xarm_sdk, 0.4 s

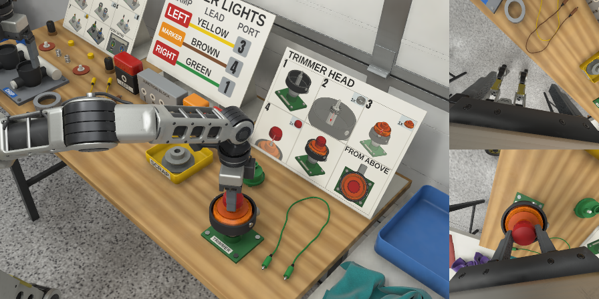R 216 -691 146, 0 0 -100, 99 12 0, 45. L 398 -66 296, 0 0 -100, 0 -100 0, 110. Camera -535 -872 981, 72 19 -67, 26 -97 0
right.set_servo_cartesian([216.1, -690.8, 146.0, -180.0, -0.1, 96.7])
right.set_gripper_position(346)
left.set_servo_cartesian([398.3, -66.3, 296.2, 180.0, 0.0, 0.0])
left.set_gripper_position(850)

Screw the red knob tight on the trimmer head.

right.set_servo_cartesian([216.0, -690.8, 146.1, -180.0, -0.1, 48.3])
right.set_gripper_position(269)
left.set_servo_cartesian([398.2, -66.3, 296.2, 180.0, 0.0, 0.1])
